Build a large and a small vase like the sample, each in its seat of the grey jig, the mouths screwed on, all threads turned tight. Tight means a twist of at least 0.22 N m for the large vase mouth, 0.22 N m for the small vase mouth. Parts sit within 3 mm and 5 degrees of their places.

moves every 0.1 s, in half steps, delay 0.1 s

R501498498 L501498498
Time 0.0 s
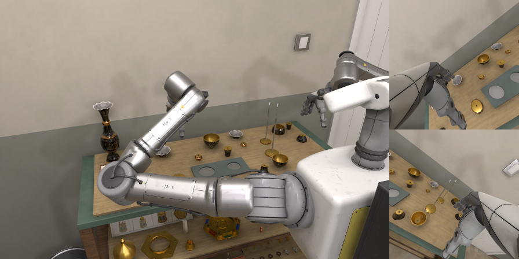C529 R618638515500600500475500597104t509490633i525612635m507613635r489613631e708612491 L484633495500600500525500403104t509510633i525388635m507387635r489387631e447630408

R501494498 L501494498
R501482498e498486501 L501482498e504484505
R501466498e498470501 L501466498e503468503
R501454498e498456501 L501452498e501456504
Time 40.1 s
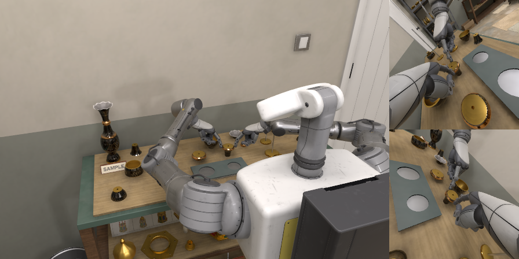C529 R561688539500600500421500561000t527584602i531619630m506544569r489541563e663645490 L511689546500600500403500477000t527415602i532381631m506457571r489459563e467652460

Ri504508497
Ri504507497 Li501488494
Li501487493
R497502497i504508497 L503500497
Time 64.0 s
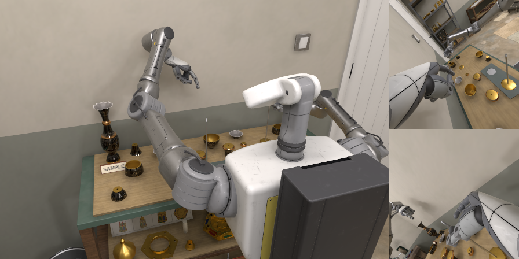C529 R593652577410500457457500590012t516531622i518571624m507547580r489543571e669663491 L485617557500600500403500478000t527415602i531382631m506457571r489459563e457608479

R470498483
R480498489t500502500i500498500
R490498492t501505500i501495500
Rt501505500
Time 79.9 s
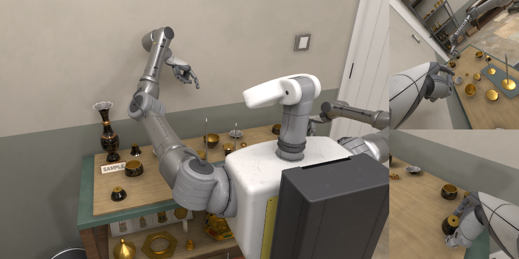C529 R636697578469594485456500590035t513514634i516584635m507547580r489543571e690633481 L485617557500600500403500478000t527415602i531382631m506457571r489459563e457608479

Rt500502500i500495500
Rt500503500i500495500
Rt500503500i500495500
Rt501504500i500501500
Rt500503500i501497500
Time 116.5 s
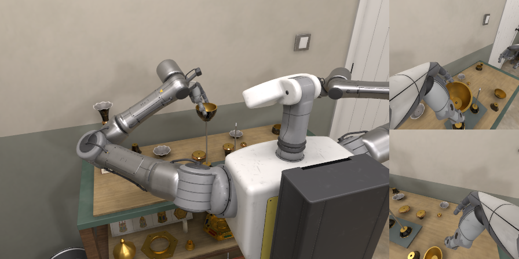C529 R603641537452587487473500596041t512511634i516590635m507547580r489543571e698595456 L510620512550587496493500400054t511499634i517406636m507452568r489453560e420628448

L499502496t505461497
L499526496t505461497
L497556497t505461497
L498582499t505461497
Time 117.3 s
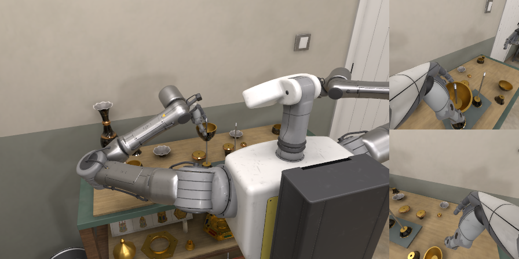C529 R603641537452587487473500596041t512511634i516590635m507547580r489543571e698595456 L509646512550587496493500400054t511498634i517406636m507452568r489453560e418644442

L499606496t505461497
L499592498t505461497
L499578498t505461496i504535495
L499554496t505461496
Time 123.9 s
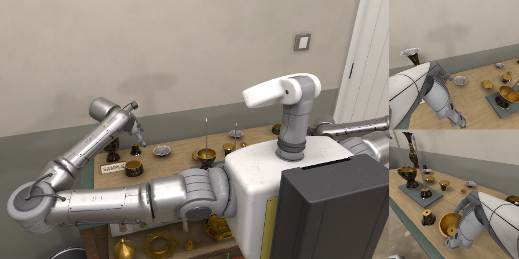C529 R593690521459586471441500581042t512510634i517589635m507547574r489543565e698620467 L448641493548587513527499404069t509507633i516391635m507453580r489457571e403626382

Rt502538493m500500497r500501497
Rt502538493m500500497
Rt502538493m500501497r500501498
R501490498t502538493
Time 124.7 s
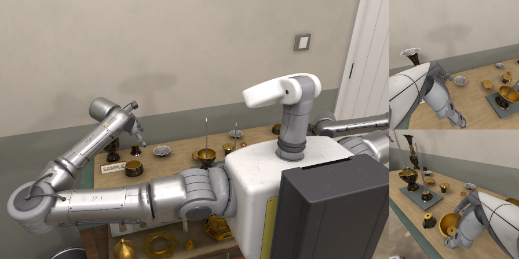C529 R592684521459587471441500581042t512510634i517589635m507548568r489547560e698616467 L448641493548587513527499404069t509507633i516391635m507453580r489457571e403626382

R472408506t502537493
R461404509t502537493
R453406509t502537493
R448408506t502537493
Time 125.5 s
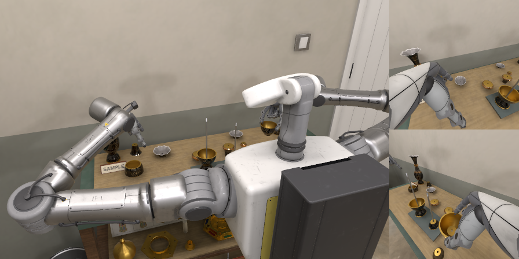C529 R573644524460587471441500581042t512510634i517589635m507549567r489547560e688612482 L448641493548587513527499404069t509507633i516391635m507453580r489457571e403626382

R425426492t502537493e437496571
R420434489t502537493e430492571
R418440487t502537493
R420456487t502537493
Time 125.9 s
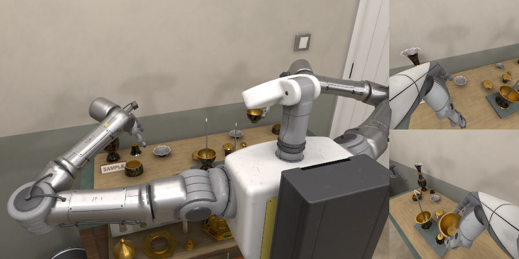C529 R558630523460587471441500581042t512510634i517589635m507549567r489547560e678611494 L448641493548587513527499404069t509507633i516391635m507453580r489457571e403627382

R427480485t502537493
R445500488t502537493
R471518491t502537493
R493522496t502537493
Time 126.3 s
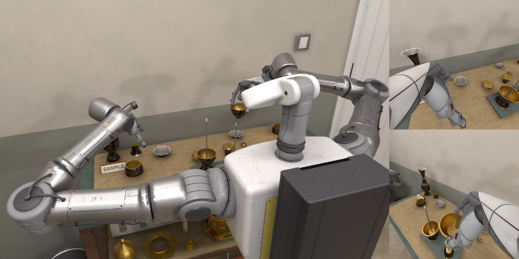C529 R541626520460587471441500581042t512510634i517589635m507549567r489547560e662611506 L448641493548587513527499404069t509507633i516391635m507453580r489457571e403626381

R501512498t502537493
Rt502537493
Rt502537493
Rt502537493
R502504499t502537493
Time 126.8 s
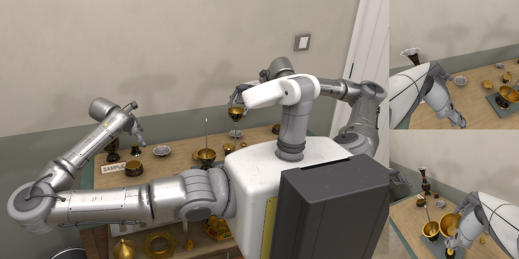C529 R541628520459587471441500581042t512510634i517589635m507549567r489547560e662613506 L448641493548587513527499404069t509507633i516391635m507453580r489457571e403626381

R502512499t502537493
R501518498t502537493
R503518497t502537493
R503512497t502537493
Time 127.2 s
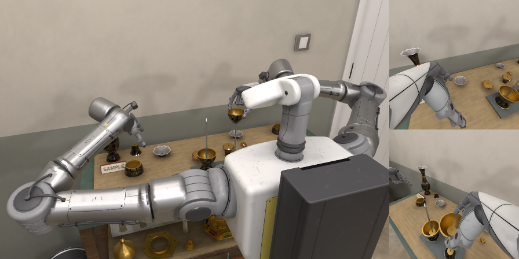C529 R541631520459587471441500581042t512510634i517589635m507549567r489547560e662614506 L448641493548587513527499404069t509507633i516391635m507453580r489457571e403626381

Rt502537493
R501500498t502537493
Rt502537493
Rt502537493
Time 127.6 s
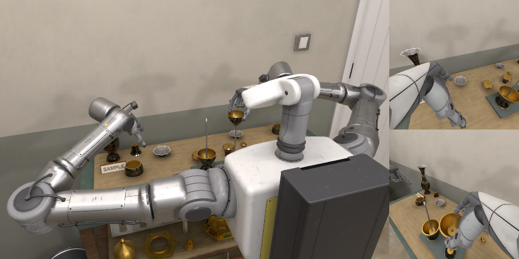C529 R541633520459587471441500581042t512510634i517589635m507549567r489547560e663615506 L448641493548587513527500404069t509507633i516391635m507453580r489457571e403626381

R502510499t502537493
R502534499t502537493
R502560499t502537493
R504578499t502537493
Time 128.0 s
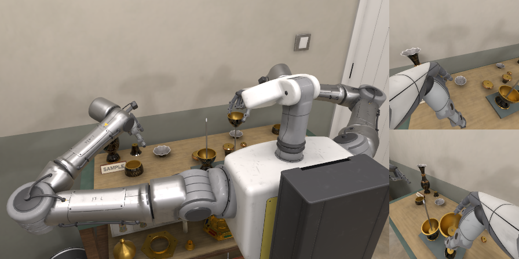C529 R541636520459587471441500581042t512510634i517589635m507549567r489547560e663618506 L448641493548587513527500404069t509507633i516391635m507453580r489457571e403626381

R503588497t502537493
R501592498t502537493e503556495
R501592498t502537493e502558493
R501592498t502537493
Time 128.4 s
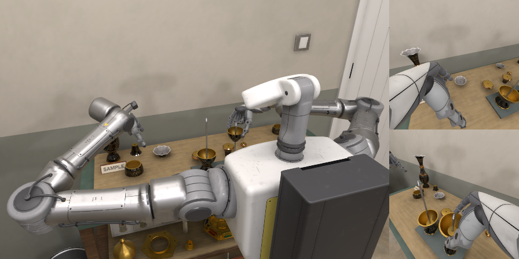C529 R541658520460587471441500581042t512510634i517589635m507549567r489547560e665633505 L448641493548587513527499404069t509507633i516391635m507453580r489457571e403627382

R501582498t502537493
R503568497t502537493
R503550497t502537493
R501532498t502537493
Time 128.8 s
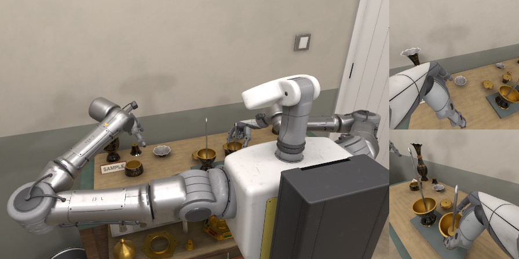C529 R541673520459587471441500581042t512510634i517589635m507549567r489547560e665642503 L448641493548587513527499404069t509507633i516391635m507453580r489457571e403627382

R502518499t500519498i501481498
R502508499t500499500i500499500
R502502499i500501500
hold
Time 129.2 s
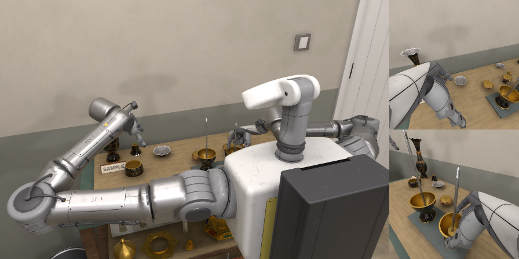C529 R541678520459587471441500581044t512509634i516590636m507549567r489547560e665646502 L448641493548587513527499404069t509507633i516391635m507453580r489457571e403627382

Rt500501500i500501500
Rt500499500
Rt499496500i500505500m500500501
Rt498491500i500510500m500499506r500498505
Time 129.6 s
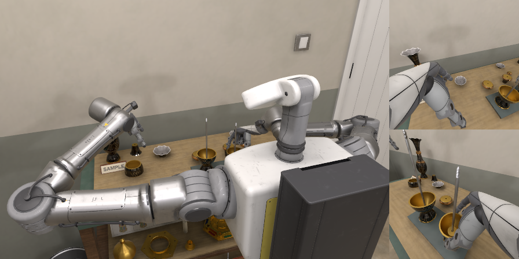C529 R541678520459587471441500581047t512508634i516592635m507549567r489547560e665646502 L448641493548587513527499404069t509507633i516391635m507453580r489457571e403627382

Ri500510500
Rt499496500i500505500m500500506r500499506
Rm500500506r500499506
R506488500m500499506r500499505 L496508501t500497501i500503501
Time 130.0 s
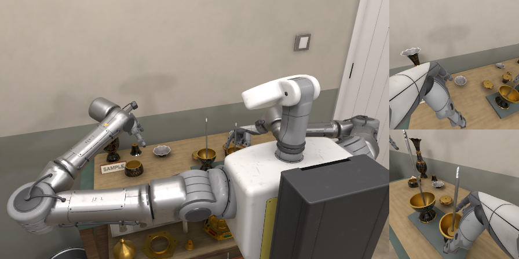C529 R541678520459587471441500581060t510499634i516602636m507548574r489545565e665646502 L448641493548587513527499404069t509507633i516391635m507453580r489457571e403627382

R514472506r500499504 L484524511t500492502i500508502m500500499r500500499
R523454514 L470542521t500498501i500502501m500499500r500500501
R528440519m500500501 L457558531t500492501i501507502m500500499r500500499
R537430523500502500500 L446568536t500486501i501514502m500500497r500500497
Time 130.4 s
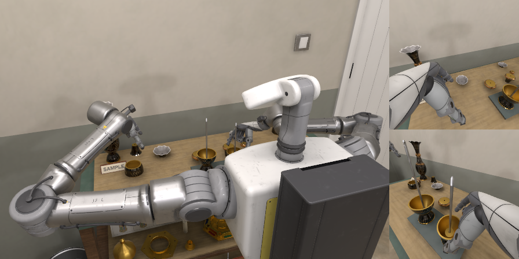C529 R544671522459587471441500581059t510500634i516602636m507547579r489544571e669638501 L443648497548587513527499404062t510502635i516395636m507453580r489457571e403633384

R546426525500508500500 L438572538t500474501i501524502
R560434521500512500500 L434570539t500473499i501525500m500500497r500500497
R578448518500514500500 L434568539t499484499i501512499m500500497r500500497
R592462516500514500500e563438437 L440568537t500503497i499492496m500500504r500500504
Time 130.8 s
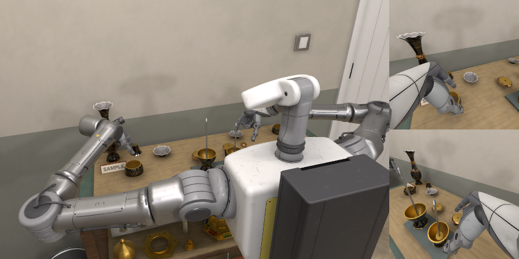C529 R553658527458587473446500584059t510500634i516602636m507547580r489544571e675628497 L431662505549586513527499404025t513479636i517424639m507453576r489456568e403640387

R597470515500516500500 L450568537t498512498i498482497
R597472515499516498500 L471564529t498515499i499482497r500500504
R596472517499516498500 L497554518t498513500i499486499
R594470516498516501500 L508536508t498512500i500488500
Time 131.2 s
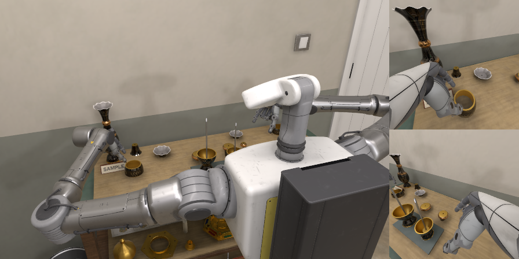C529 R573651531455587479456499590059t510500634i516602636m507547580r489544571e689614481 L420677513549586513527499404035t513484634i516414636m507453580r489457571e405649394

R593468514500516500500 Lt498511500i500489500
R585468514500514500500 L502500499t498511499i500489499
R572470513500512500500 Lt498509499i500491499
R555476512499510498500
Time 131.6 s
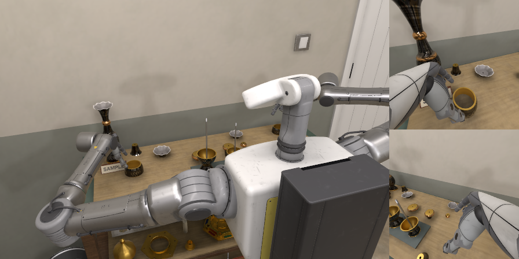C529 R593645535452586484467499594059t510500634i516602636m507547580r489544571e696601464 L421682514548586513527499404057t510499634i516399636m507453580r489457571e406652395

R542482509499508498500
R526488505
R513494501 L501498498
hold
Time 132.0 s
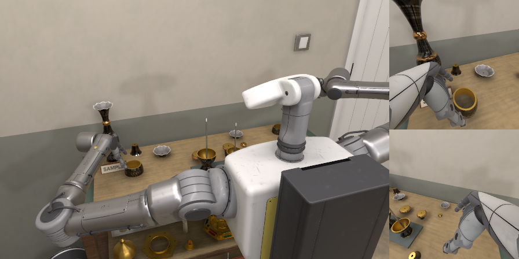C529 R602641537452587486472500596059t510500634i516602636m507547580r489544571e698595457 L421682514548587513527499404065t510504633i516393635m507453580r489457571e406652395

hold
hold
L511514501
L519532503
L526544505
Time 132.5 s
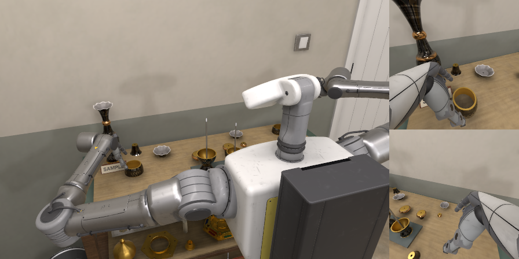C529 R602641537452587486472500596059t510500634i516602636m507547580r489544571e698595457 L422683514548587513527500404066t510505633i516393635m507453580r489457571e406653395

L524544506
L520534505
L515522500t500497500i500503500
L508510500t501493500i500506500
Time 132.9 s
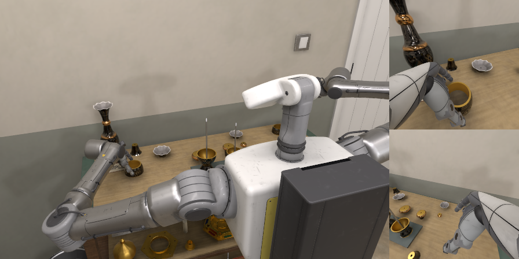C529 R602641537452587486472500596059t510500634i516602636m507547580r489544571e698595457 L427693516548587513527499404065t510504633i516393635m507453580r489457571e409660396

L504502499i500506500
Lt501494500i500506500
Lt501493500i500506500
Lt501493500i500506500
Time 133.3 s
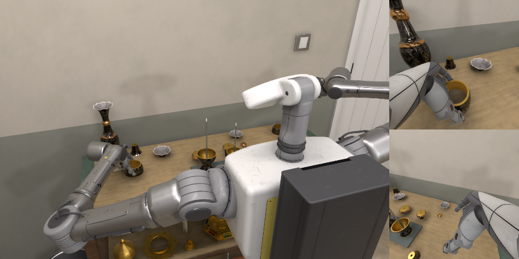C529 R602641537452587486472500596059t510500634i516602636m507547580r489544571e698595457 L428694516548587513527500404055t511497633i516400635m507453580r489457571e409660396

Lt500494501i500506501
Lt501483500i501517500m500500497r500500498
Lt502472499i502528499r500500497
Lt502468497i502531497m500500496r500500497
Lt502467497i502531497m500500497r500500497
Lt502468496m500500497r500500497
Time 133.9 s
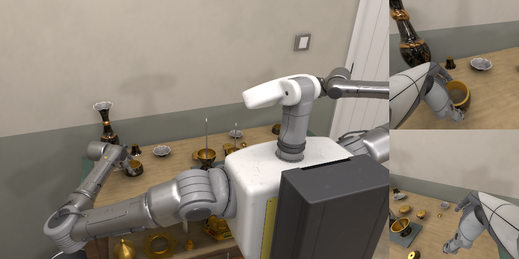C529 R602641537452587486472500596059t510500634i516602636m507547580r489544571e698595457 L428693516548587513527499404051t511495634i516404635m507453577r489457569e409660396

Lt502468496m500500497r500500497
Lt502468497m500500497r500500497
Lt501468497m500500497r500499497
L502496499t501468497m500500497r500499497
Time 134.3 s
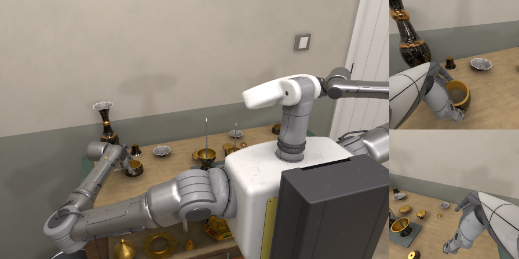C529 R602641537452587486472500596059t510500634i516602636m507547580r489544571e698595457 L428693516548587513527500404050t511495634i516404635m507453573r489456564e409660396

L502482499t501468496m500500497
L501464498t501468496m500499497r500499498
L503448497501502502500t501468497
L511438495500504500500t501468497m500499498r500499499
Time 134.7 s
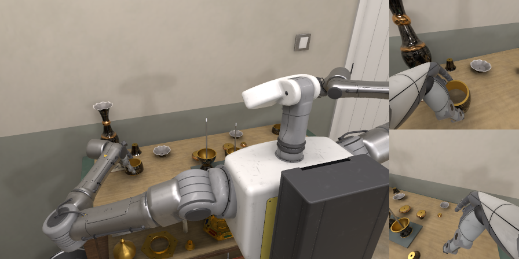C529 R602641537452587486472500596059t510500634i516602636m507547580r489544571e698595457 L428690516548587513527500404050t511494634i516404635m507453569r489455562e408658396

L525426493500506500500t501468497r500498499
L539414491502508499500t501468496
L549410489500510500500t501468496
L558410486500510500500t501468496
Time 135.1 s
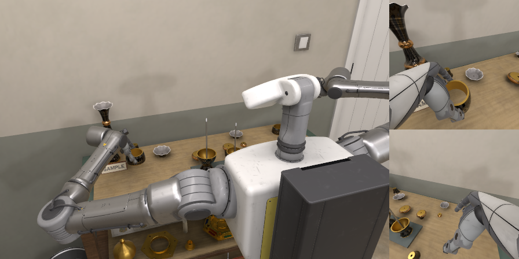C529 R602641537452587486472500596059t510500634i516602636m507547580r489544571e698595457 L433675515548587512524500403051t511494634i516404635m507452567r489453560e406651397

L560412485500510500500t501468497
L562414485499510498500t501469497
L567416486499510498500t501469497
L570416489499510498500t501468496
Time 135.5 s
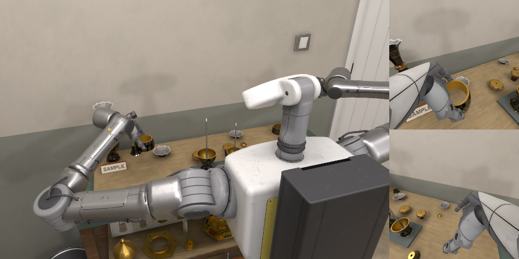C529 R602641537452587486472500596059t510500634i516602636m507547580r489544571e698595457 L446656512549587508517500401051t511494634i516404635m507452567r489453560e404643401

L572420491499510498500t501468496
L575422492500510500500t501468496
L577426493500510500500t501469497
L579428495499508498500t501469497
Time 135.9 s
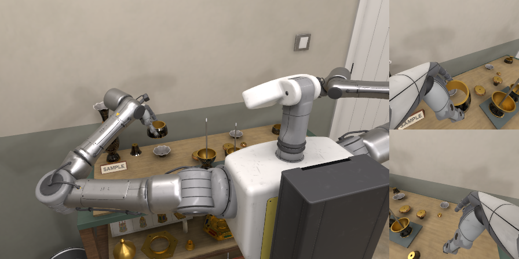C529 R602641537452587486472500596059t510500634i516602636m507547580r489544571e698595457 L463637510549587504509500400051t511494634i516404635m507452567r489453560e405634412

L584432497499508498500t501469497
L587438499500510500500t501468496
L591444500502510499500t501468496
L594450501501510498500t501468496
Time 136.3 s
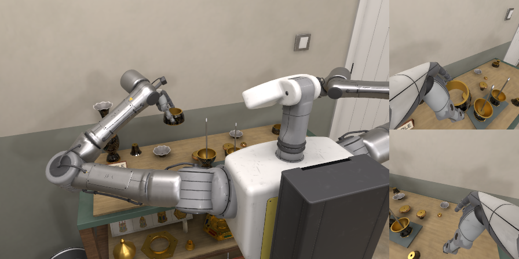C529 R602641537452587486472500596059t510500634i516602636m507547580r489544571e698595457 L479625509549587501503499400051t511494634i516404635m507452567r489453560e407629424

L597462504499510498500t501469497
L597476506500508500500t501469497
L585504506502508499500t501469496
L565532503501508498500t501468496
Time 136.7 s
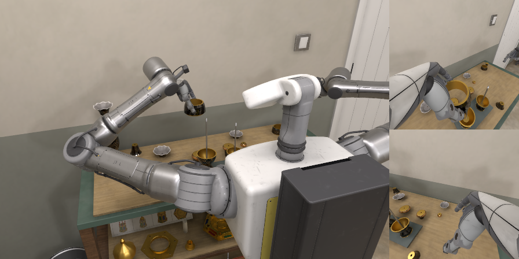C529 R602641537452587486472500596059t510500634i516602636m507547580r489544571e698595457 L501617510549587498496499400051t511494634i516404635m507452567r489453560e415624441

L535560499t501468496
L508582498t501469497
L497596497t501469497
L497602497t501469497
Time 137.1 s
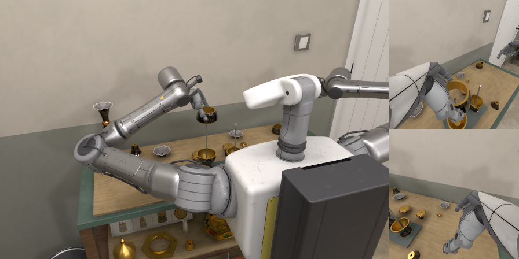C529 R603641537452587486472500596059t510500634i516602636m507547580r489544571e698595456 L510632511550587496493500400051t511494634i516404635m507452567r489453560e417636444

L499602498t501469496
L501600498t501468496
L499590496t501468496
L497576497t501469497
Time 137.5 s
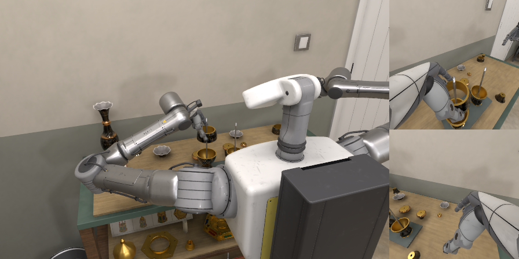C529 R603641537452587486472500596059t510500634i516602636m507547580r489544571e698595456 L510652511550586496493500400051t511494634i516404635m507452567r489453560e418647439

L499558496t501469497
L499540498t501469496
L499520498t501469496
L499506498501500502500t501469496
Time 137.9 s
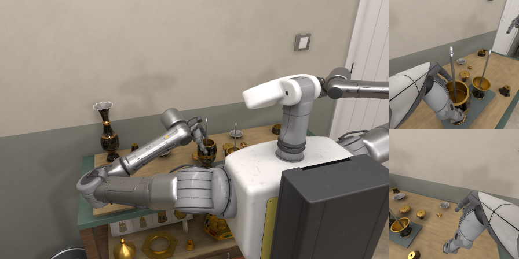C529 R602641537452587486472500596059t510500634i516602636m507547580r489544571e698595456 L510665511550586496493500400051t511494634i516404635m507452567r489453560e418657435

Lt500469497
Lt500469497
Lt500469497
Lt500468496
Lt500468496
L497496497t500468496
Lt500469497
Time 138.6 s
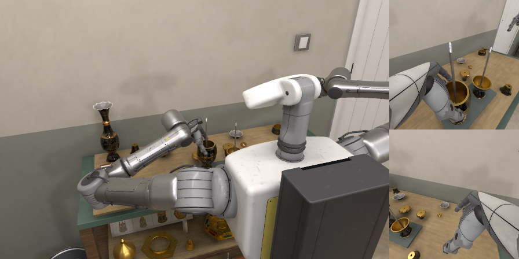C529 R603641537452587486472500596059t510500634i516602636m507547580r489544571e698595456 L510666511550587496493500400051t511494634i516404635m507452567r489453560e419657435

Lt500469497
Lt500469497
Lt500468496
L499502498t500468496
L499506496t500468496
L499508496t500469497
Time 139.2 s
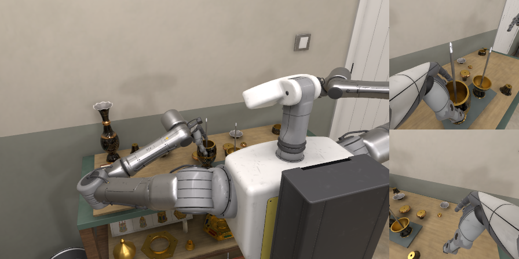C529 R603641537452587486472500596059t510500634i516602636m507547580r489544571e698595456 L509666511550587496493500400051t511494634i516404635m507452567r489453560e418658434

L499506496t500469497
L499504498t500469497
L499502498t500468496
Lt500468496
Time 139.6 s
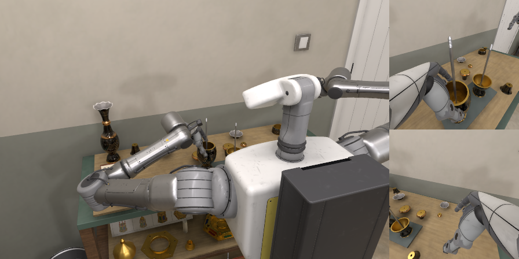C529 R602641537452587486472500596059t510500634i516602636m507547580r489544571e698595456 L509668511550587496493500400051t511494634i516404635m507452567r489453560e418658434

Lt500468496i503531497
Lt500468497
Lt500484500i501516500
L499496498t500501500i499500500
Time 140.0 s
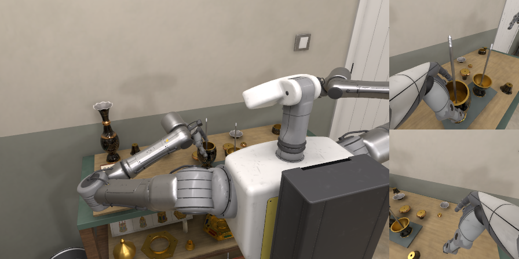C529 R602641537452587486472500596059t510500634i516602636m507547580r489544571e698595456 L509668511550587496493500400051t511495634i518404636m507452567r489453560e418659434

hold
Li499499500
Lt500499500i499499500
Lt500501500
Lt499505500i500495500m500500501
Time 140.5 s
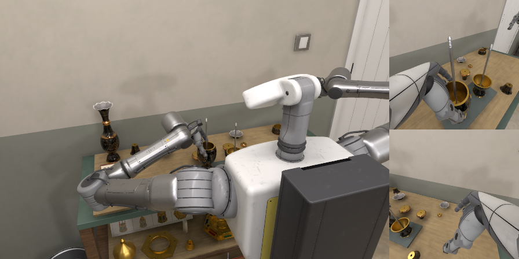C529 R603641537452587486472500596059t510500634i516602636m507547580r489544571e698595456 L510668511550587496493500400055t511497634i516401635m507452567r489453560e419658434

Lt498509500i500492500m500501506r500502505
Li501492500m500502508
Li500497500m500502508r500501506
Lm500500506r500501506
R502504506 L493488498t500499500m500499504r500501505
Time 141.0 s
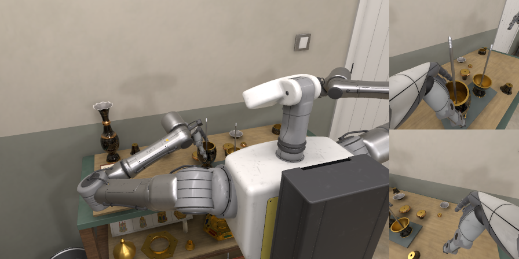C529 R603641537452587486472500596059t510500634i516602636m507547580r489544571e698595456 L509668511550587496493500400067t509506634i516393635m507454576r489455566e419658434

R504514522500496500500t500506501i500493501m500500499r500500499 L481468499m500499503r500502504
R508526543500494500500t500501500i500499500m499500500r500499500 L469448500r500501502
R513538563500492500500t500504500i500496500 L461432500
R517544576500490500500t500512500i500489500m500500498r500500498 L449426497500496500500
